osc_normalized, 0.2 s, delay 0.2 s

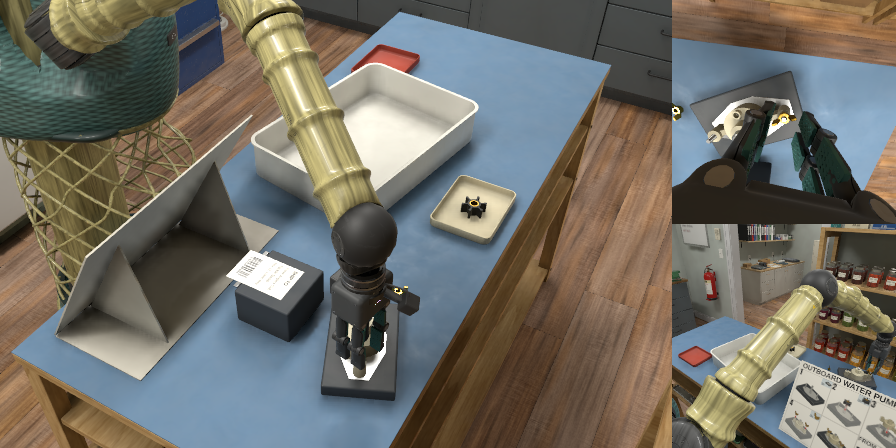R 735 -769 103, 0 1 -100, -52 -85 -1, 34. Base. Camera 799 -1484 989, -11 74 -67, 99 14 0

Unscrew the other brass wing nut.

[0.003, -0.003, -0.044, 0.002, -0.003, -0.593, 0.39, 0.000, 0.000, 0.000]
